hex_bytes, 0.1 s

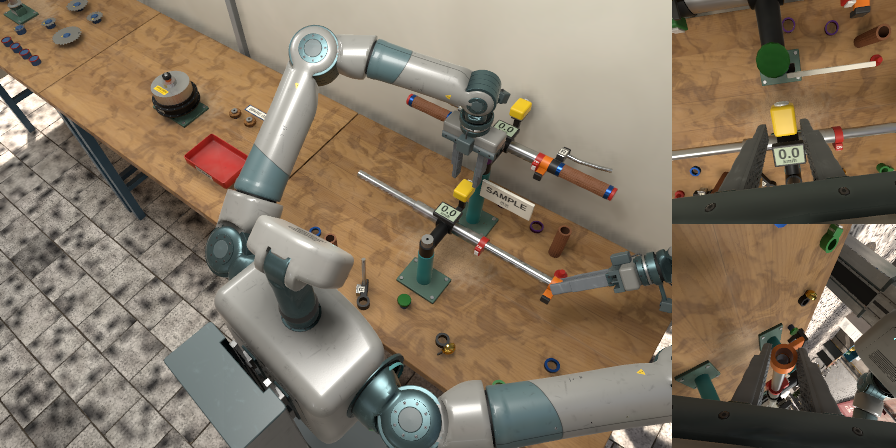R 407 1108 567, -84 54 11, -49 -65 -58, 34. L 221 991 809, 1 100 0, 77 0 -63, 44. Base. Camera 1279, -8 82 57, 100 9 0

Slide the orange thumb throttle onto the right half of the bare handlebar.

7F67FE812800800800D0E800800800800800800A84800800800
